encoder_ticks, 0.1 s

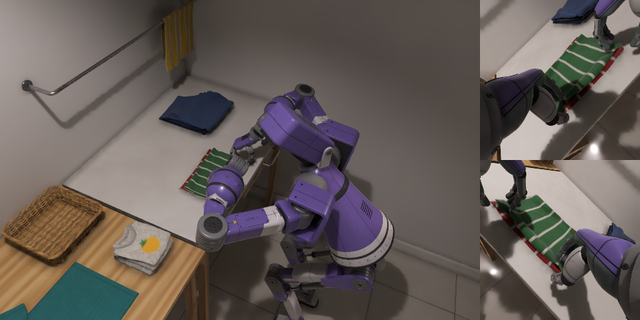R joints 131 55 -87 138 69 -79 69, 431 -106 870, -10 0 -99, 95 30 -10, 36, tips 15 21 124, 21 73 125, 4 72 125, -13 73 122. L joints 132 52 -88 138 69 -79 72, 431 90 870, -11 -1 -99, -95 29 10, 35, tips 15 -22 124, 21 -72 126, 4 -72 125, -13 -73 122. Torso joints 269. Base. Camera -20 1036 2032, 27 -67 -69, -90 -42 5
3539,2676,1063,3621,2836,1148,2828,36,15,21,124,21,73,125,4,72,125,-13,73,122,3550,2641,1051,3614,2833,1145,2863,35,15,-22,124,21,-72,126,4,-72,125,-13,-73,122,269,0,0,2048

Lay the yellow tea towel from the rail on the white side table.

3554,2680,1080,3610,2875,1140,2812,40,15,19,124,21,73,125,4,74,125,-13,74,122,3566,2642,1068,3605,2872,1135,2849,39,15,-19,124,21,-73,126,4,-74,125,-13,-75,122,269,0,0,2048
